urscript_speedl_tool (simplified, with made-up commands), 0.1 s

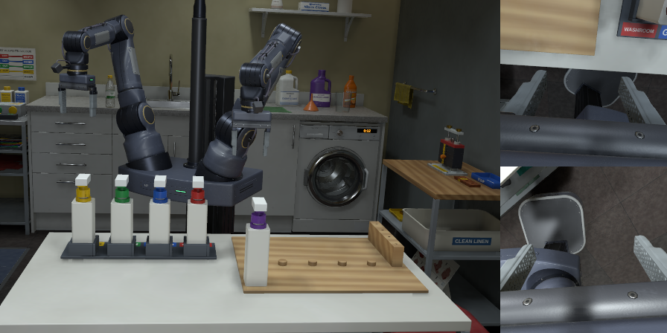R -552 279 1951, 0 100 0, -91 0 41, 110. L 15 342 1724, -1 100 0, -100 -1 -9, 80. Base. Camera 635, 1 22 98, 100 -5 0

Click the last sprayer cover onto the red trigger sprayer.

halt
